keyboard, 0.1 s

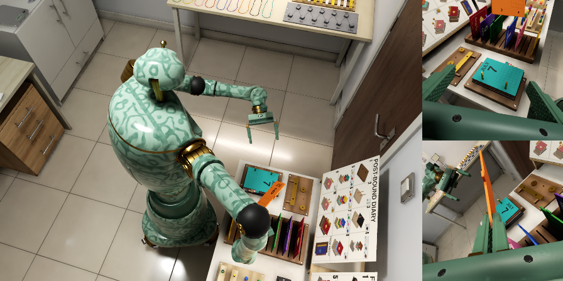R 177 1270 439, 40 37 84, 72 44 -53, 3. L 221 1321 795, 13 45 -88, -98 18 -5, 110. Base. Camera 1521, -1 86 51, 100 2 0

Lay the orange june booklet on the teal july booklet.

R> a2 f4 w18 i4 e3 j2 x3
